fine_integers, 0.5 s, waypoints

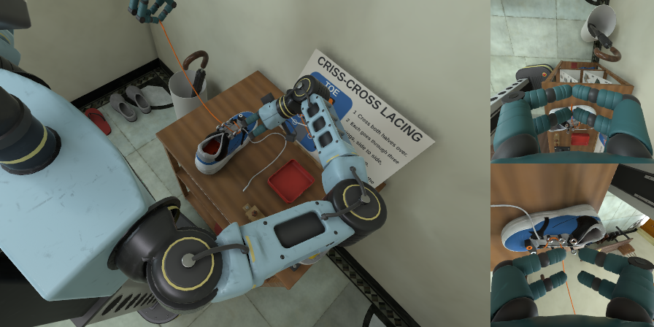R 458 -63 175, -33 50 -80, -93 -1 38, 14, tips 19 -15 109, 19 15 109, -19 15 109, -19 -15 109. L 489 325 299, 0 2 -100, 99 -12 0, 0, tips 19 6 108, 19 -7 108, -19 -8 109, -19 9 109. Base. Camera 87 -280 820, 38 21 -90, 63 -77 9
45817,-6311,17498,-19467,21466,9506,1371,1857,-1478,10887,1857,1513,10905,-1857,1484,10930,-1857,-1494,10884,48921,32466,29923,-23451,-20732,-206,0,1857,640,10832,1857,-700,10822,-1857,-802,10900,-1857,882,10896,0,0,0

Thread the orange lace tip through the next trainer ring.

43479,-7576,16557,-21989,18956,9605,1365,1857,-1465,10879,1857,1520,10896,-1857,1491,10922,-1857,-1421,10930,49692,29623,26264,-20741,-23861,-85,13,1857,535,10759,1857,-541,10714,-1857,-514,10692,-1857,593,10707,-4,2,3
